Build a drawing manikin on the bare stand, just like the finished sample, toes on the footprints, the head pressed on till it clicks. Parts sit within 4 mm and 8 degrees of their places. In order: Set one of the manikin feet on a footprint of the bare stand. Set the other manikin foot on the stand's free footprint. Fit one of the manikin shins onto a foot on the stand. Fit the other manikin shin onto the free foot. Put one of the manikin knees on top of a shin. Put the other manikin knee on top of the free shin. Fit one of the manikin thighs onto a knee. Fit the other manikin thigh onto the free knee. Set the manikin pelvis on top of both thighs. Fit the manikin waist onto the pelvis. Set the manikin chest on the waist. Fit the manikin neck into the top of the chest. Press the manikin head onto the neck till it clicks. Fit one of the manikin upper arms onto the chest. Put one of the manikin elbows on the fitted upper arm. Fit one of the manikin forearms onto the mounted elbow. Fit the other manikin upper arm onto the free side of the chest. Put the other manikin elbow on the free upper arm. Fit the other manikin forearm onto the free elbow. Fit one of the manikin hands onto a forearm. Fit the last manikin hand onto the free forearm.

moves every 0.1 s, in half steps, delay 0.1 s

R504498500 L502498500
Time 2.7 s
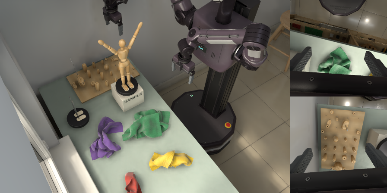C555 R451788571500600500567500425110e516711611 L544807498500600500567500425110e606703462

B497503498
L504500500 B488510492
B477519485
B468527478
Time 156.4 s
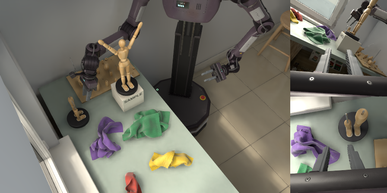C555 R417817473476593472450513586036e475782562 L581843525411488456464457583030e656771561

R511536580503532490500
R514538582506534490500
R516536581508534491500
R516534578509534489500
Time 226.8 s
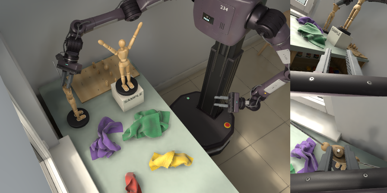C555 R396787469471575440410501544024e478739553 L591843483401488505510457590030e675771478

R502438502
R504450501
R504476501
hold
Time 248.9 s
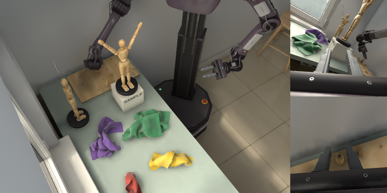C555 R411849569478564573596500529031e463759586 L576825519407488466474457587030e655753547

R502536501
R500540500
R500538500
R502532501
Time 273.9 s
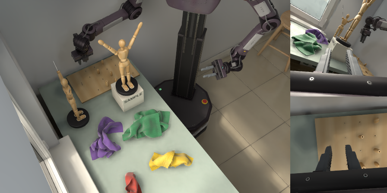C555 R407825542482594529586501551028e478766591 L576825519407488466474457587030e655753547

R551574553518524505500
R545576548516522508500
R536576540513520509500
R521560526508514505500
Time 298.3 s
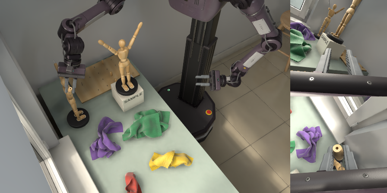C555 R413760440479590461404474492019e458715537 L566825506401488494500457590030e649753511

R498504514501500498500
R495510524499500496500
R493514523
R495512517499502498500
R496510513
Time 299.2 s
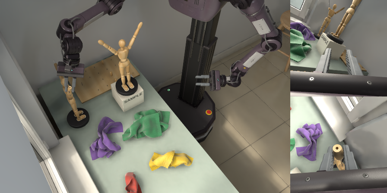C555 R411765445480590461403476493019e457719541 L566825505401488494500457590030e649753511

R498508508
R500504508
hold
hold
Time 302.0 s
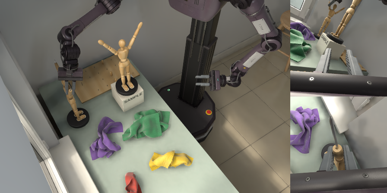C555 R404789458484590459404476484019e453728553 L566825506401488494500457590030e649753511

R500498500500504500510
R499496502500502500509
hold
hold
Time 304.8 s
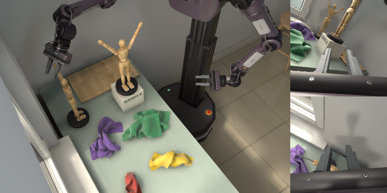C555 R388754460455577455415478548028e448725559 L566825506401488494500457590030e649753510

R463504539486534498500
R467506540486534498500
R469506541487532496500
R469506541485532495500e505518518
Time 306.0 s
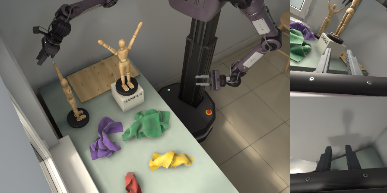C555 R368761487436573476473508596028e449734573 L566825506401488494500457590030e649753511

R488516545490534493500
R490516545489534495500
R494520546489534495500
R497520549491534495500
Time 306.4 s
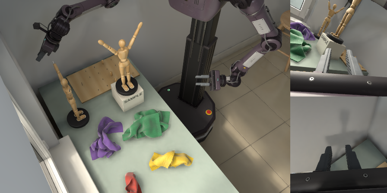C555 R365765497435574486500518598028e450737576 L566825506401488494500457590030e649753511

R500522548491534495500
R504524549491534495500
R506526548491534495500
R508528550491534495500
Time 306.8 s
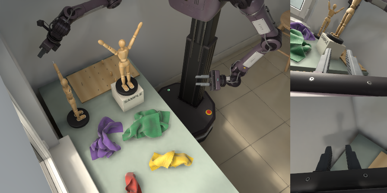C555 R365771508436577498526525593028e452741579 L566825506401488494500457590030e649753511

R512530550493534496500
R512526543495530496500
R511520533497522497500
R509510519498512499500
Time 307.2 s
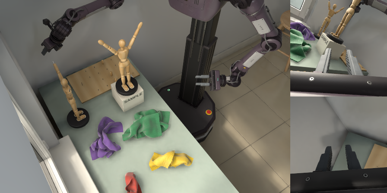C555 R367778518439579509550528582028e455745583 L566825506401488494500457590030e649753511

hold
hold
R502498501
hold
hold
R502498501
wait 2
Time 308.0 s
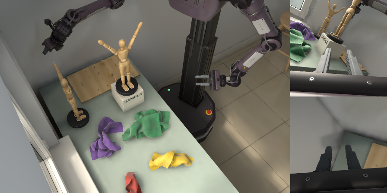C555 R367778519439579510551528581028e455745583 L566825506401488494500457590030e649753510

B500501499
B503509494
B507523484
B512536474
B514543469
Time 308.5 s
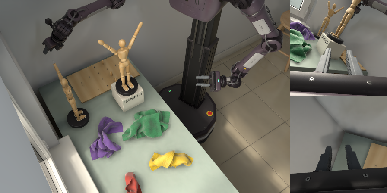C555 R368779521440579511553529580028e459745582 L566825503401489496501458591030e650753505

B514542471
B511533477
B506519486
hold
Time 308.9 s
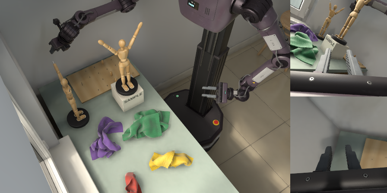C555 R377777519440579517559528576028e471745576 L573826485401488505509457590030e655753483

hold
hold
hold
hold
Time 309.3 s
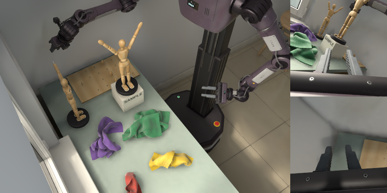C555 R376779524441579517560529575028e472745576 L571825487401489506510458590030e655753481

hold
hold
hold
hold
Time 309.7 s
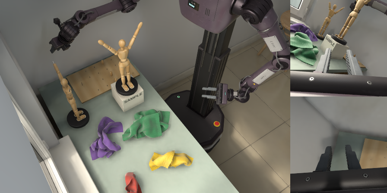C555 R377778521441579517560528575028e472745576 L572825485401488506510457590030e655753481

hold
R509510516498510500500
R519522530496520499500 L502500498
R527532541496528497500
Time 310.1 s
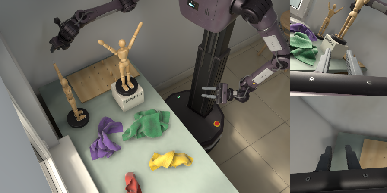C555 R378780524442579519564529571028e473746577 L572825486401488506510457590030e655753481

R534540551496534497500
R538548558496536497500
R542552560497538495500
R546554561497538495500
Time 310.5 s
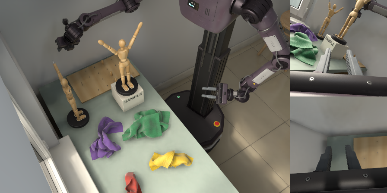C555 R384789534449581529579530554028e476749581 L572825486401488506510457590030e655753481

R552558562499536496500
R558562563501536494500
R561566566503538494500
R563566566505536495500
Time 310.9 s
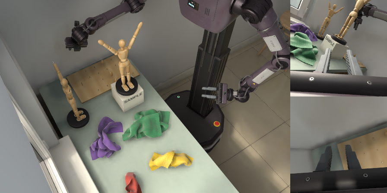C555 R396804550465583542593526526028e485755587 L572825486401488506510457590030e655753481

R566566563505532493500
R568566561506532491500
R573566560508530491500
R576566554510528492500
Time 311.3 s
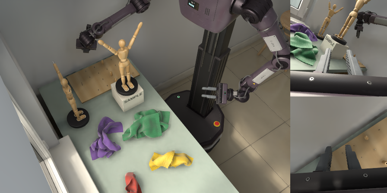C555 R409817562479583552598521505028e490758590 L572825486401488506510457590030e655753481

R578564551512528490500
R581562547514526488500
R584560542514524488500
R590558532517522487500
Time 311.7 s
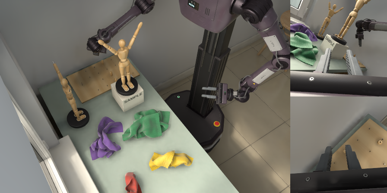C555 R428834575500578563598513484028e497761591 L572825486401488506510457590030e655753481

R593558525519520485500
R593558513517516485500
R587556503515512484500
R564548497509508485500
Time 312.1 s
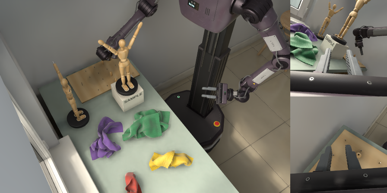C555 R446846579516569570596506472028e500763588 L572825486401488506510457590030e655753481

R536536494504502491500
R517520495501500496500
R506506499500500498500
hold
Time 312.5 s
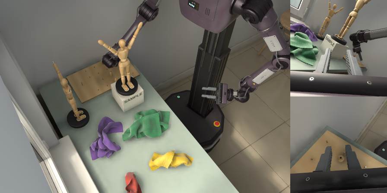C555 R456854578523564573595501469028e501765581 L572825485401488506510457590030e655753481

hold
hold
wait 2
R500500500
hold
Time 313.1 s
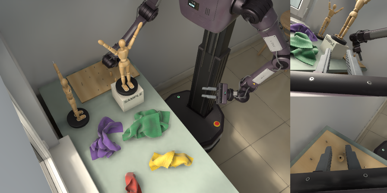C555 R455854578524564573595500469028e501764581 L572825486401488506510457590030e655753481

hold
hold
R502512498
R505524497498502502500
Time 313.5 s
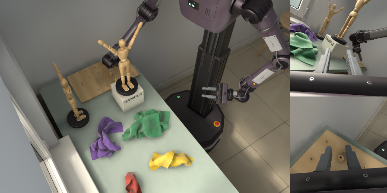C555 R456855578524564573595500469028e500764579 L572825486401488506510457590030e655753481

R503526496
R502526498
R500526500
R500522502
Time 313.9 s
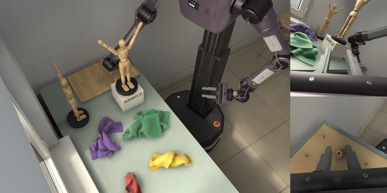C555 R456862577524564573595500468028e498764573 L572825486401488506510457590030e655753481

R502512500
R502502500
hold
R502498502500500500481
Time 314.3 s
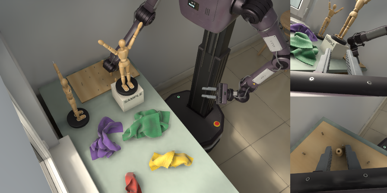C555 R456863577524565573595500468028e497763571 L572825486401488506510457590030e655753481

hold
hold
hold
hold
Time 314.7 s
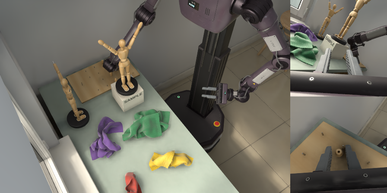C555 R456863578524564573595500468016e497763571 L572825486401488506510457590030e655753481

hold
hold
hold
R500478500
R498456500
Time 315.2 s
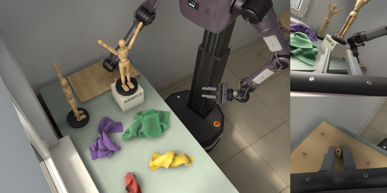C555 R456863577524564573595500468015e497763571 L572825486401488506510457590030e655753481

R486440501500496500500
R466432496500490500500
R439436487500480500500
R418442479500472498500
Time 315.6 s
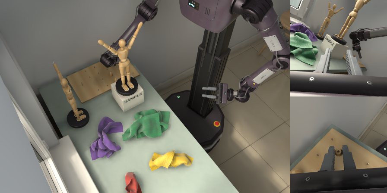C555 R448848576517565574597500477015e498763582 L572825486401488506510457590030e655753481

R409444473499468496500
R410444470499468496500
R412444470499466496500
R414444470499464494500
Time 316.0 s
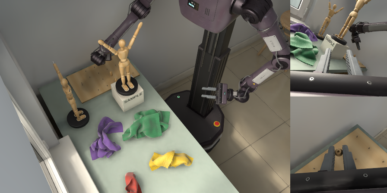C555 R427836569501565576600497502015e488758580 L572825485401488506510457590030e655753481

R419442467501464492500
R421440465501466492500
R423438466499466492500
R427438464499464492500
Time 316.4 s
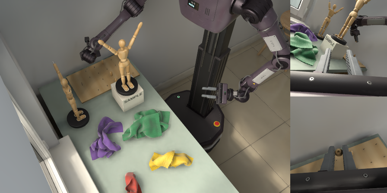C555 R411824562487565575596491525015e481754577 L572825486401488506510457590030e655753481

R431438465501464492500
R433436466502466490500
R435434464502466490500
R440434463502466490500
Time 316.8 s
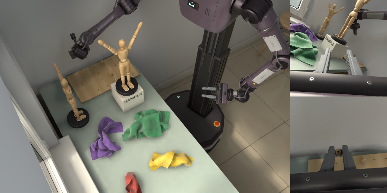C555 R395811554472566569585483550015e474747574 L572825486401488506510457590030e655753481

R442434463502466490500e477472492
R446434464504464491500e477472492
R450434464504464491500
R454434463504466491500
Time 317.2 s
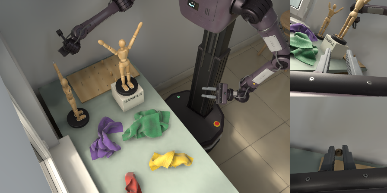C555 R381795545458567561564475573015e467739572 L572825486401488506510457590030e655753481

R458436460504466491500
R460438460506466491500
R464438463506466491500
R468438462506466491500
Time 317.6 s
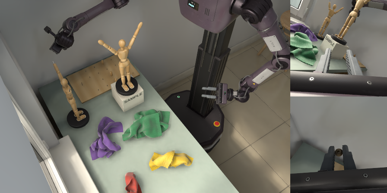C555 R371781536448569551541467585015e462731569 L572825486401488506510457590030e655753481

R475442461508466491500
R477444459508466491500
R482444456507466493500
R486446455507464493500
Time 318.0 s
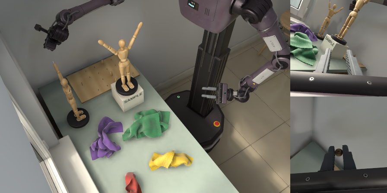C555 R365769526441570540515460590015e459725566 L572825486401488506510457590030e655753481

R490450455508464491500
R492452456508466491500
R496454453507466493500
R502460456509468494500
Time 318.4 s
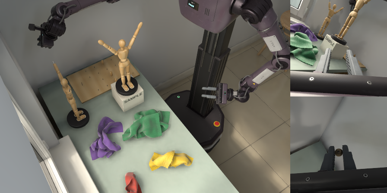C555 R363758516436571528488454588015e457719563 L572825486401488506510457590030e655753481

R505474474505482495500
R503490492500494498500
hold
hold
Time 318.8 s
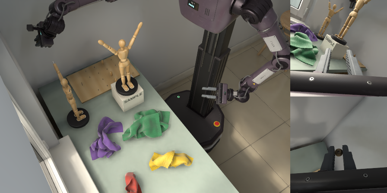C555 R363755512435572524479453585015e457717561 L572825486401488506510457590030e655753481

hold
hold
hold
R506496501
hold
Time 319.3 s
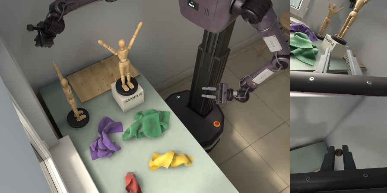C555 R363756512435572524479453586015e457717561 L572825486401488506510457590030e655753481

hold
hold
R508484479505486497500
R510468457509470494500
R516464446509466494500
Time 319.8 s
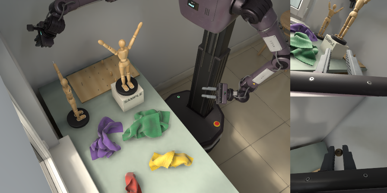C555 R363753509435573521472451582015e456716560 L572825486401488506510457590030e655753481

R520470445507466493500
R524474445507466493500
R528476446507464493500
R533480443507464493500e504494478
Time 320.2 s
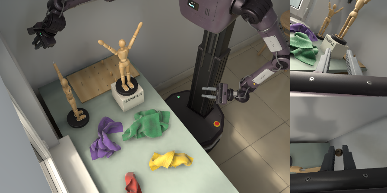C555 R367747496435575508449448569015e456712556 L572825486401488506510457590030e655753481

R537486444508466491500
R541490440506466491500
R546492439503464492500
R549496440503464492500
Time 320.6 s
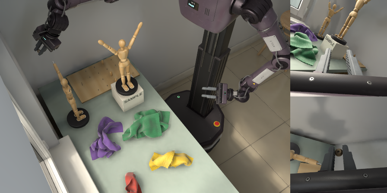C555 R375745483439579495429449549015e457711551 L572825486401488506510457590030e655753481

R553500441504466491500
R556504439502466490500
R558508437500466490500
R560510438500466488500
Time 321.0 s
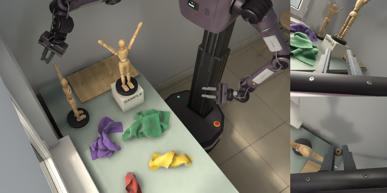C555 R387745469448583481416453527015e459711546 L572825486401488506510457590030e655753481

R562514438500466488500
R566520439497466485500
R570526439495468483500e519506465
R571536444495470483500
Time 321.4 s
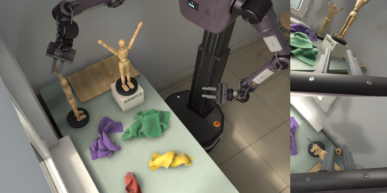C555 R399749456461587470408461507015e461710541 L572825486401488506510457590030e655753481

R568546447495474483500
R551542465496482487500
R532534481497492493500
R517520495499498496500
